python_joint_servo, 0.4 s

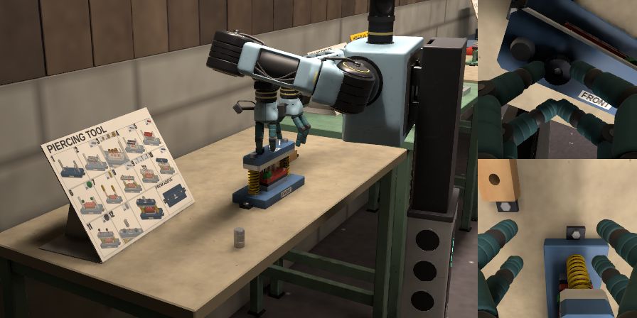R joints 75 71 -84 131 -99 87 69, 363 -239 119, 0 1 -100, -99 16 0, 66, tips 19 -41 131, 19 41 131, -19 41 131, -19 -41 131. L joints 107 16 -107 111 -78 73 18, 354 -11 155, -1 0 -100, 28 -96 0, 17, tips 20 17 130, 19 -17 131, -19 -5 126, -19 5 126. Torso joints 740. Base. Camera -236 1608 665, 37 -88 -30, -92 -38 -1
right.servo_j([1.309, 1.242, -1.465, 2.285, -1.730, 1.513, 1.207])
right.gripper.move(0.066)
right.move_thumb(0.019, -0.041, 0.131)
right.move_index(0.019, 0.041, 0.131)
right.move_middle(-0.019, 0.041, 0.131)
right.move_ring(-0.019, -0.041, 0.131)
left.servo_j([1.863, 0.273, -1.863, 1.936, -1.368, 1.277, 0.309])
left.gripper.move(0.017)
left.move_thumb(0.020, 0.017, 0.130)
left.move_index(0.019, -0.017, 0.131)
left.move_middle(-0.019, -0.005, 0.126)
left.move_ring(-0.019, 0.005, 0.126)
torso.move(0.740)
base.move(0.000, 0.000, 0.000)

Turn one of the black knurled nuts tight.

right.servo_j([1.309, 1.245, -1.464, 2.289, -1.731, 1.512, 1.208])
right.gripper.move(0.067)
right.move_index(0.019, 0.042, 0.131)
right.move_middle(-0.019, 0.042, 0.131)
right.move_ring(-0.019, -0.042, 0.131)
left.servo_j([1.845, 0.297, -1.845, 1.955, -1.386, 1.299, 0.009])
left.gripper.move(0.001)
left.move_thumb(0.019, -0.008, 0.117)
left.move_index(0.020, 0.022, 0.106)
left.move_middle(-0.019, 0.019, 0.110)
left.move_ring(-0.019, -0.019, 0.110)
